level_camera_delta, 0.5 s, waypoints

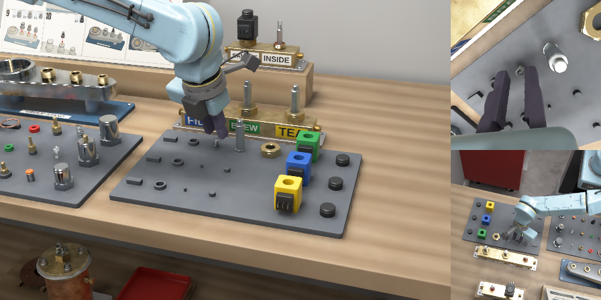R -22 452 880, 20 95 23, 75 0 -66, 19. Camera 496, -1 49 87, 100 3 0

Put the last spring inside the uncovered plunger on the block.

R497515503
